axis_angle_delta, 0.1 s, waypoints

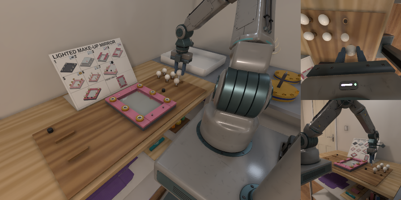R 425 -342 124, 1 0 -100, -100 -5 -1, 34. Base. Camera 19 410 534, 52 -62 -59, -77 -64 0

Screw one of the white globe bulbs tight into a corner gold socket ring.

position: -2.2 8.4 0.0; rotation: 0.00 0.01 1.00 22.7; gripper: 3.1
